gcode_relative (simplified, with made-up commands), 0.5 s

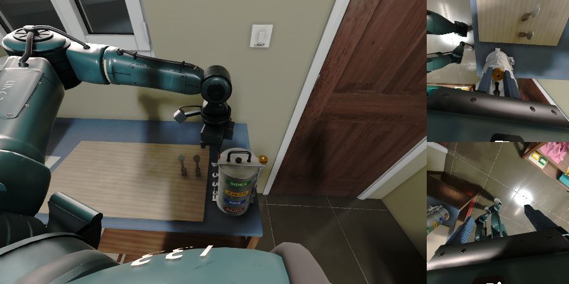R 281 -381 380, 0 1 -100, -48 -88 -1, 110. L 415 157 254, 0 0 -100, 99 17 0, 25. Base. Head 23 43. Camera 105 32 613, 67 29 -68, 39 -92 0

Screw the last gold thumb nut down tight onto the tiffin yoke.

T2 G91 G1 X0.6 Y-0.5 Z-5.2 A0.1 B-0.1 C-10.4 S0.1
